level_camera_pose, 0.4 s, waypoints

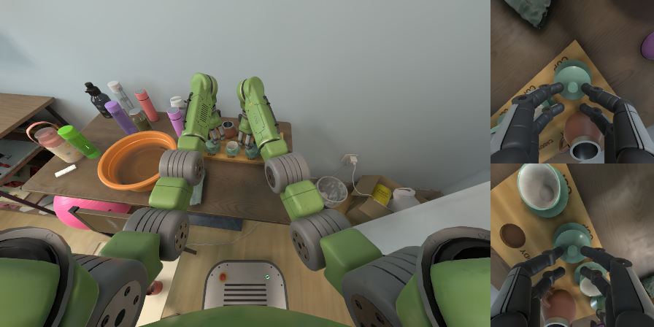R 19 552 530, 0 100 0, -56 0 -83, 24, tips 18 -20 147, 18 20 147, -18 20 147, -18 -20 147. L -146 552 559, 0 100 0, -66 0 75, 25, tips 18 21 147, 18 -21 147, -18 -20 146, -18 20 147. Base. Head 0 53. Camera 1387, 0 80 60, 100 0 0
R505638383500600500444500417024t500500500i500500500m500500500r500500500 L464638390500600500434500575025t500500500i500500500m500500500r500500500 B500500500 E500500

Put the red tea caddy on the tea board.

R502630377500600500448500415042t500489500i500511500m500511500r500489500 L462630389500600500433500574025
